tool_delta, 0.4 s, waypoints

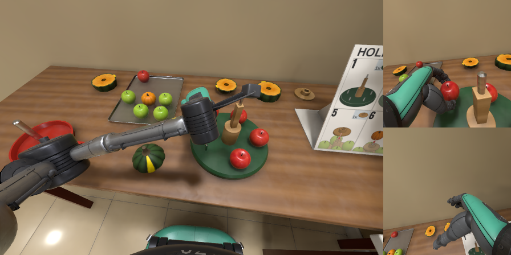R 381 -17 358, -69 62 38, 46 -2 89, 96, tips 15 -12 123, 21 106 124, 4 106 125, -13 107 122, -28 104 102. L 52 332 331, 32 89 34, 34 23 -91, 46, tips 15 -16 124, 23 -77 125, 6 -77 126, -11 -43 56, -22 -42 51. Base. Head 4 44. Camera 432, -1 78 62, 100 1 0

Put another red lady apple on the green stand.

R500500500 L499502508500500500485t501485498i499507499m500507498r500500500l501501501 B500500500
